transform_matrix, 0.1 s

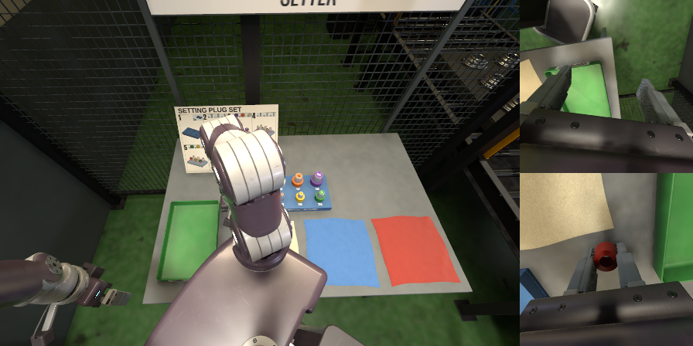R 254 -313 36, 1 0 -100, 83 56 1, 31. L 332 96 261, 1 0 -100, 96 26 1, 94. Base. Head -57 57. Camera -20 -60 901, 29 -45 -84, -84 -54 0
right matrix: -0.564 0.826 0.012 0.254 0.826 0.564 -0.003 -0.313 -0.009 0.008 -1.000 0.036; gripper: 0.031
left matrix: -0.265 0.964 0.007 0.332 0.964 0.265 0.001 0.096 -0.001 0.007 -1.000 0.261; gripper: 0.094
base: 0.000 0.000 0.000
head: -1.001 1.000

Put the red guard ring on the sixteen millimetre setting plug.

right matrix: -0.563 0.826 0.010 0.254 0.826 0.563 -0.002 -0.313 -0.007 0.007 -1.000 0.079; gripper: 0.000
left matrix: -0.265 0.964 0.008 0.331 0.964 0.265 0.002 0.096 -0.001 0.008 -1.000 0.261
